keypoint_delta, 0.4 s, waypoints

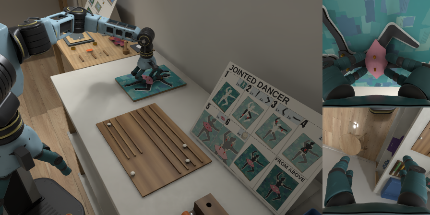R -227 411 289, 0 100 0, 61 0 80, 112, tips 19 -66 131, 19 66 131, -19 66 131, -19 -66 131. L -52 695 1091, 1 100 1, -88 2 -48, 35, tips 19 24 109, 19 -27 113, -19 -27 113, -19 24 109. Base. Camera 711, 1 62 79, 100 -2 0

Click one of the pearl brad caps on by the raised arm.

R500500500501500501501500501 L500479497486500494511500507t500504503i500491505m500488507r500504503 B500500500
